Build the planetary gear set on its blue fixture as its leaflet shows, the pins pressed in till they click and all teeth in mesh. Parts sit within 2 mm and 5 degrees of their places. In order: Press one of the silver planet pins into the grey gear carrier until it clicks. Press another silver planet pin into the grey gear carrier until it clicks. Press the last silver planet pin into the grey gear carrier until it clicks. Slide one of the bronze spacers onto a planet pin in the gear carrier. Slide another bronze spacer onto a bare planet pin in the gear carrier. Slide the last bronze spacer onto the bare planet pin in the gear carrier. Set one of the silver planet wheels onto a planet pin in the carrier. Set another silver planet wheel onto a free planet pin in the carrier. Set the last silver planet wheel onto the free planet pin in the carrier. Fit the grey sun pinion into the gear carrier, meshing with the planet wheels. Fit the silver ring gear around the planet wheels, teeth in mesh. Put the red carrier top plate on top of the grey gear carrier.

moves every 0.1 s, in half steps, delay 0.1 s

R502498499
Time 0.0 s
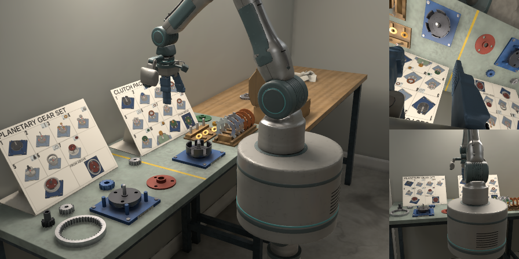C521 R473645695500600500451500413090e535523648

B500496500
B499484500
B498468500
B498454500
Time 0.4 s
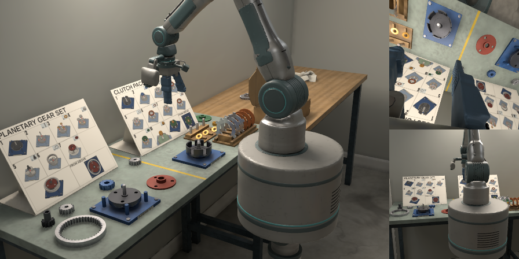C521 R475645697501600500451500413090e537523650

B497444500
B497440500
B497440500
B497446500
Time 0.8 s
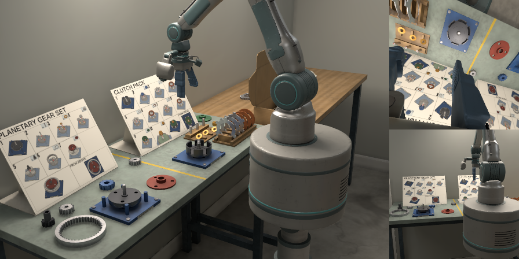C521 R488645717500600500451500413090e548523668

B498457500
B499472500
B500487500
hold
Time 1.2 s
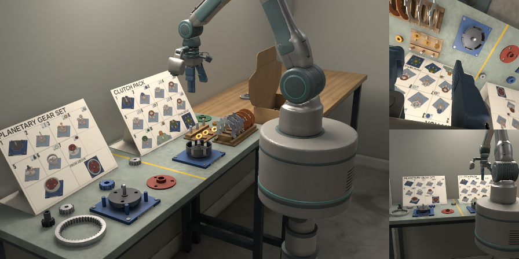C521 R496645731500600499451499413090e558523683

hold
hold
hold
hold
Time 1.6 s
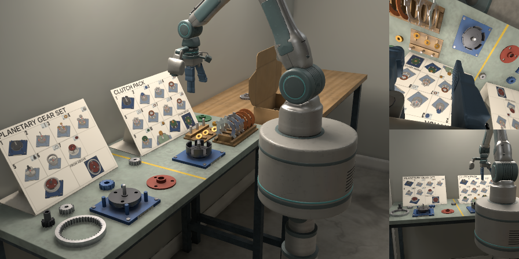C521 R496645730500600500451500413090e558523684

hold
hold
R500488510501502502460
R498474524504504507460
R495460540510508517460
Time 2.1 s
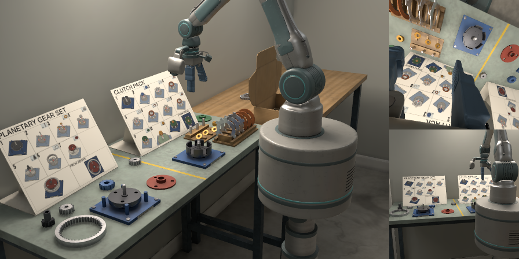C521 R496643732499600500450500413089e558523684

R492452550515510522460
R491448553517512525469
R491450553518514527500
R491452553518514527500
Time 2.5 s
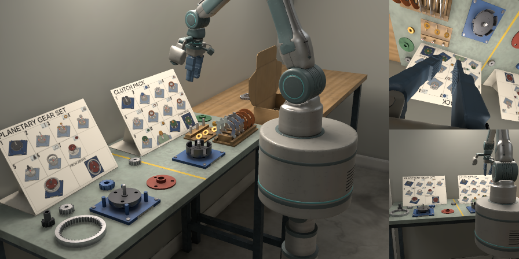C521 R494634743484598510444500417025e565520682

R491450553521514525500
R491448553521514524500
R492448552520512521500
R494456542513508515500
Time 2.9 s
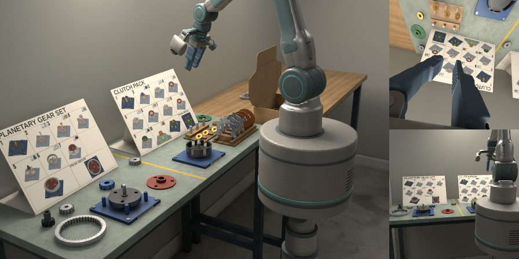C521 R492624754469592526436500423025e571518679

R497470528508506510500
R499486514
R501494502
hold
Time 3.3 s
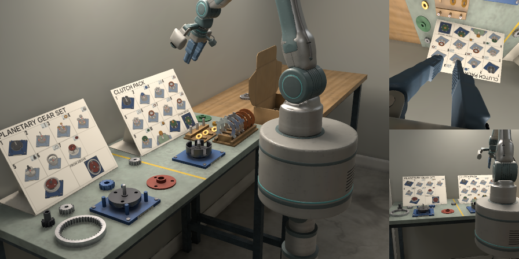C521 R491619760465588531433500426025e573517678

hold
hold
hold
R503496495
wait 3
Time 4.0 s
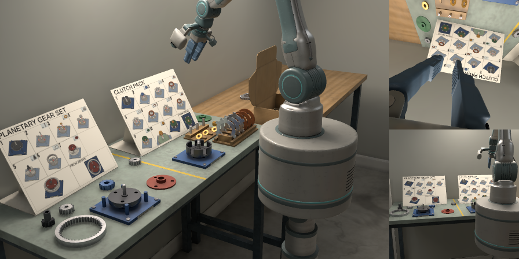C521 R491619759465588531433500425025e573517678

hold
R500500498
R500506498e497510503
R500514498e498520501
R503524497e498530501
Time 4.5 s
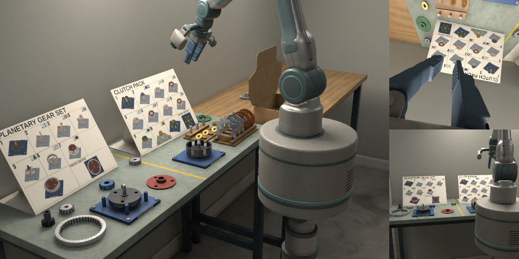C521 R491620759465588531433500425025e573518678

R503532497e498536501
R503540497e497542503
R500548498e495546505
R500552498e492548506
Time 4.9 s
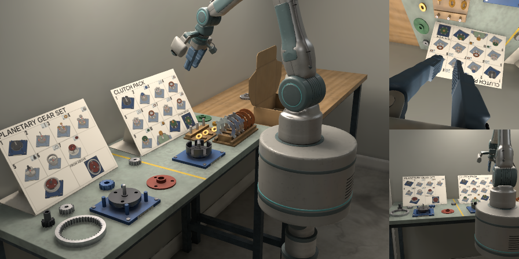C521 R491628759465588531433500425025e573524678

R500548498e495546505
R500540498e498544501
R502538499e498544501
R502540499e498544501
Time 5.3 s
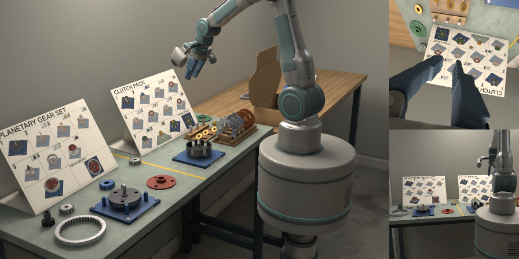C521 R491638759465588531433500425025e573534679

R502540499e498544501
R500540498e498544501
R500538498e498544501
R501540496e498544501
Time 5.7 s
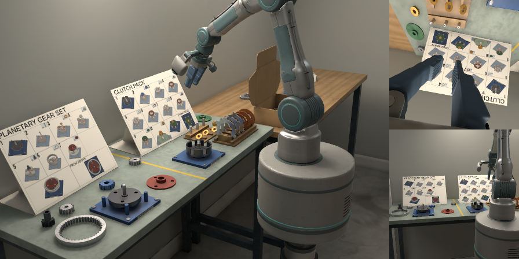C521 R491647759465588531433500425025e573543679

R501540496e498544501
R502542499e497544503
R502540499e497544503
R502540499e498544501
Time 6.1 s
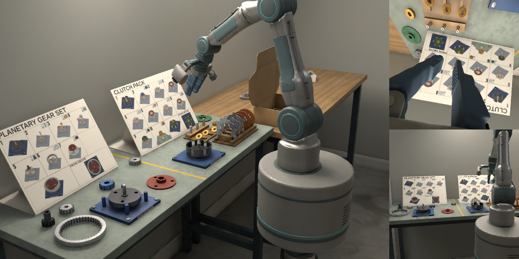C521 R491656759465588531433500425025e573552679

R500540498e498544501
R500538498e498544501
R500538498e498544501
R501540496e498544501
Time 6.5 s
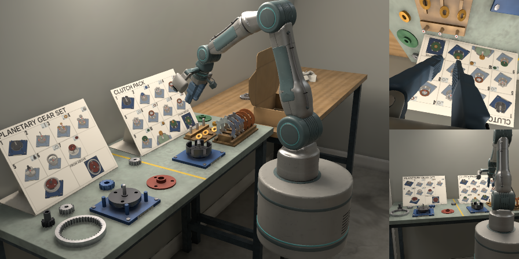C521 R491665759465588531433500425025e573560679

R500540498e498544501
R502542499e498544501
R502542499e498544501
R502540499e498544501
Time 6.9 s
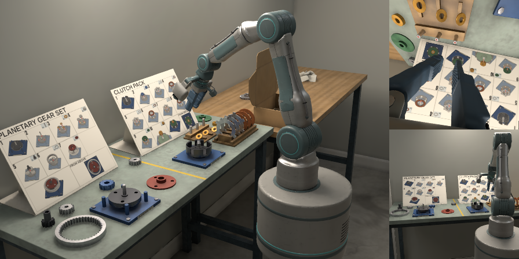C521 R491674759465588531433500425025e573569679

R500540498e498544501
R500538498e498544501
R500536498e498544500
R500530498e500544498
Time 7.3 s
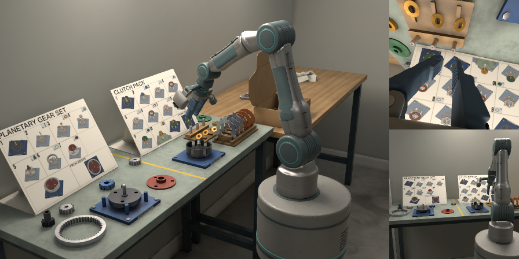C521 R491682759465588531433500426025e573578679

R502522499e500534498
R502512499e500520500
hold
R501500496
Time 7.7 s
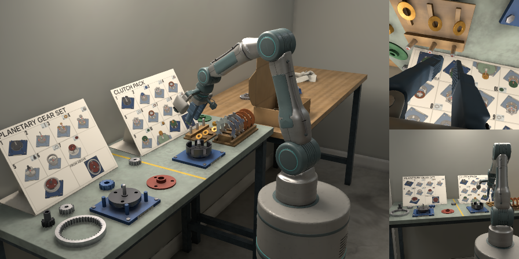C521 R491687759465588531433500425025e573585678

hold
hold
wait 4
R499514504
R496530507
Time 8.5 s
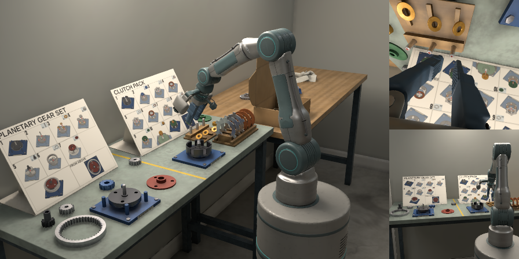C521 R491687759465588531433500425025e573585678

R498544508
R501544502
R502538500502500500500
R502528499
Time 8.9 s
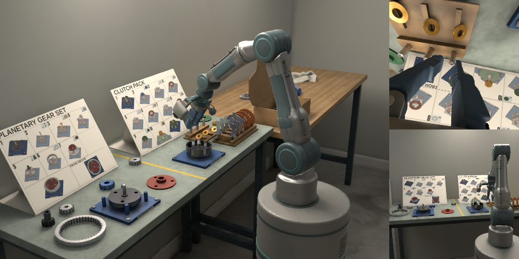C521 R491695761465588531433500425025e570587682

R502514499
hold
hold
R500498498
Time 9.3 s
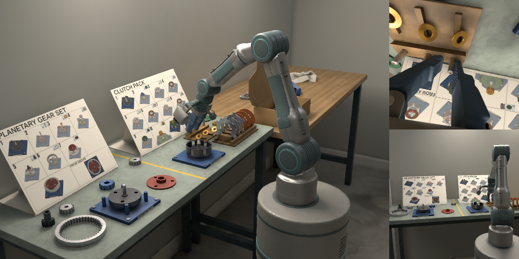C521 R491699761465588532433500425025e569588683

hold
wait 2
R500498500
hold
hold
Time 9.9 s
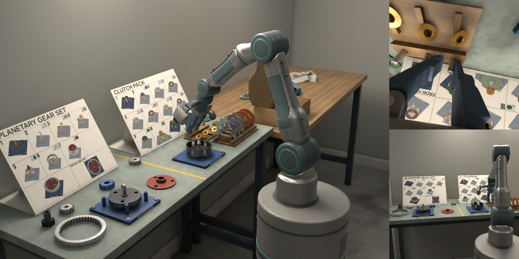C521 R490699761465588532433500425025e568588683

hold
R500496498500500500475
hold
hold
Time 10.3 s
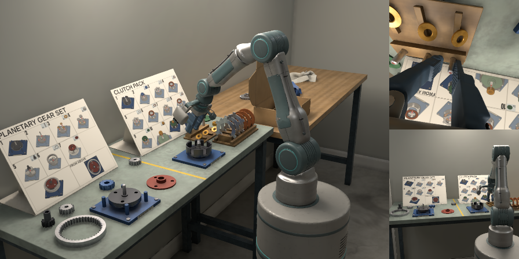C521 R490699761465588532433500425022e568588683

hold
R502494499
R502480499
R501464496
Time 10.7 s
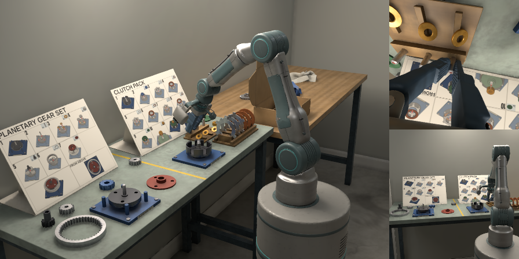C521 R491699761465588532433500425011e568588683

R498454491
R494452480500498500500
R482458455500494500500
R470466427500490500500
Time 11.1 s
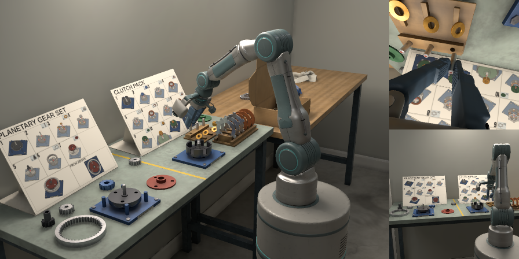C521 R490690759465588531434500425011e571586680

R461476406500488500500
R459482398500486500500
R457488395500484500500
R455492395498482500500
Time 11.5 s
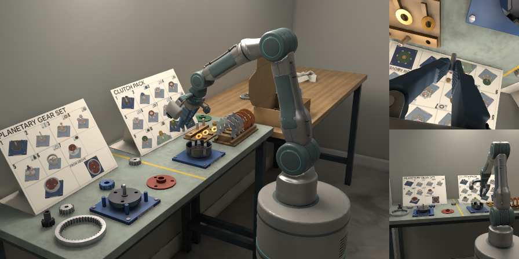C521 R481686740462588529441501420011e574584672

R456494393498480501500
R456494393498480501500
R458492393498478501500
R457494395498478500500
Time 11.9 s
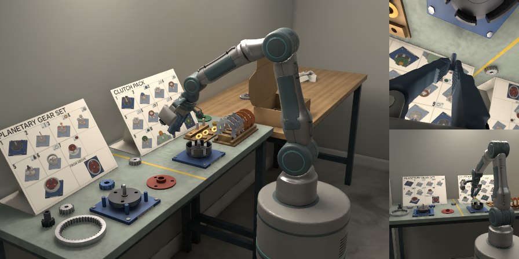C521 R472685718459588523452501412011e575583666

R457494395498478500500
R458494393498478500500
R456494393498476501500
R455494395500476502500
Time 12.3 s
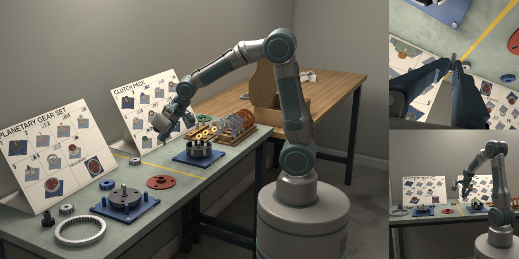C521 R463684696456588517466501406011e574583663

R455492395500476502500
R458492393498476500500
R458492393498476500500
R457494395498476501500
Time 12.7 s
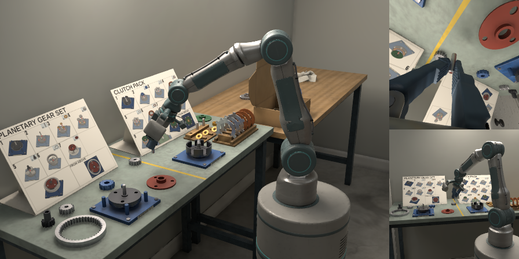C521 R454683675454588510482501402011e571583660

R455494395498476501500
R457492395498478501500
R457492395498480500500
R457492395498480500500
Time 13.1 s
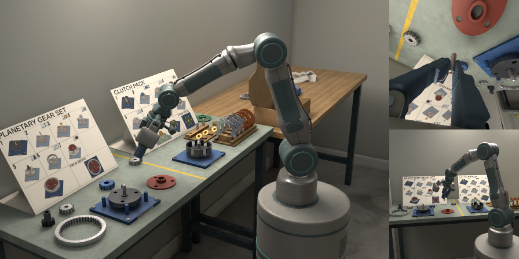C521 R446682656453588503495501400011e564585656

R457492395498480501500
R459494398498482501500
R459496398500484502500
R458502400500484502500
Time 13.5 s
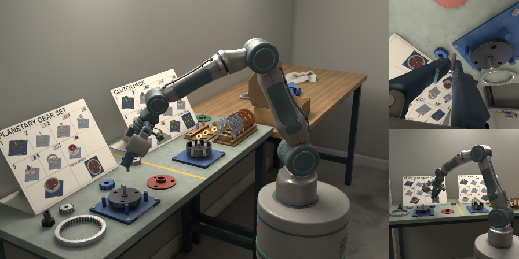C521 R436681631454589496510500401011e556588651

R464514411498488501500
R472522429498490501500
R485526457
R496524483
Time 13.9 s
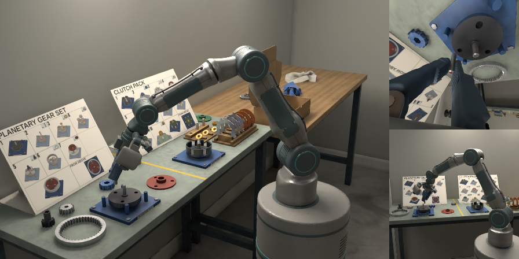C521 R429685614454588492518500402011e547593644

R502514499
hold
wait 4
R503496503
hold
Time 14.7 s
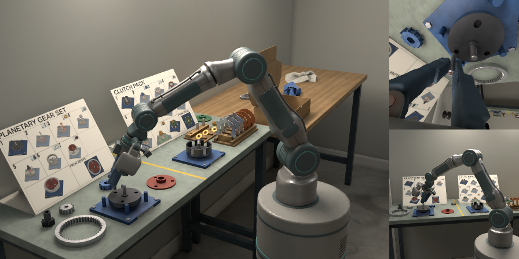C521 R429688613454588491518500402011e545594643

hold
hold
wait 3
R505502497
R506508493
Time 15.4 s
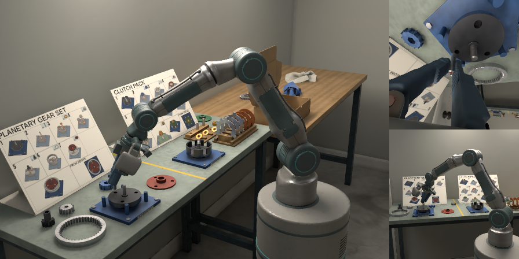C521 R429688613454588491518500402011e545594643

R506510493
R504508499
R504506501
R502506500
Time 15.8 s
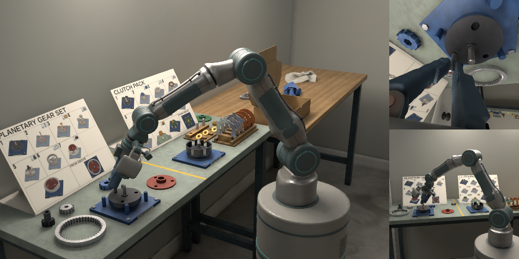C521 R429690612454588491518500402011e544595643

R502508500
R504512501
R504516501
R504518501
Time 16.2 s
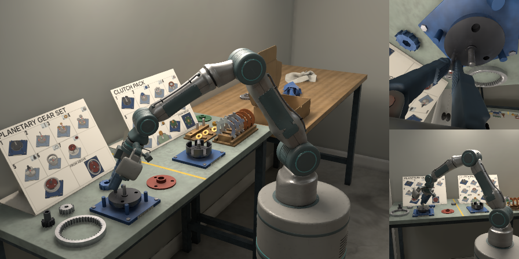C521 R429692612453588491518500402011e544595642

R502520500
R502526500
R502530500
R502532500499500498500
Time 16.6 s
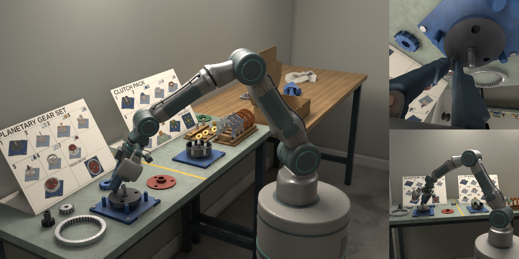C521 R429693612453588491518500402011e543595642

R504526501
R504524501
R504518501
R504512501
R504504501
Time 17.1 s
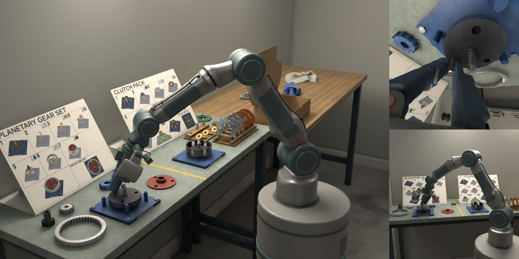C521 R429694612453588491518500402011e543595642

R504496501
hold
R504494501
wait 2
R504494501500500500515
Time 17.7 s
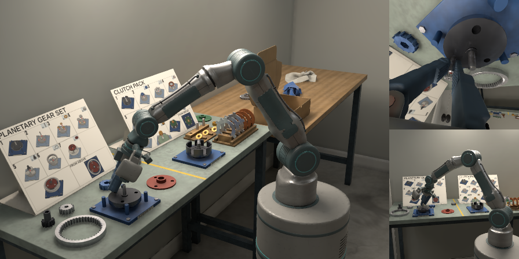C521 R429694612454588491518499402011e543595642

hold
hold
hold
R502488500
